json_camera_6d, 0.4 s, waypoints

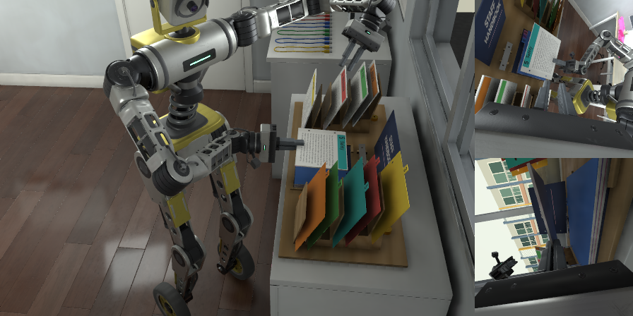R 189 -41 1535, 100 3 -3, -1 83 56, 3. L 324 -277 1511, -48 87 8, -86 -46 -20, 17. Base. Camera 1894, -5 -78 -62
{"right": {"position": [0.189, -0.041, 1.535], "rotation": [-0.041, 0.560, -0.828, -0.014, 0.828, 0.561], "gripper": 0.003}, "left": {"position": [0.324, -0.277, 1.511], "rotation": [0.136, 0.170, -0.976, -0.865, -0.460, -0.201], "gripper": 0.017}, "base": [0.000, 0.000, 0.000]}

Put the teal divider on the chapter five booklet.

{"right": {"position": [0.190, -0.028, 1.549], "rotation": [-0.042, 0.559, -0.828, -0.013, 0.828, 0.560], "gripper": 0.000}, "left": {"position": [0.327, -0.210, 1.446], "rotation": [0.137, 0.062, -0.989, -0.899, -0.412, -0.151], "gripper": 0.014}, "base": [0.000, 0.000, 0.000]}
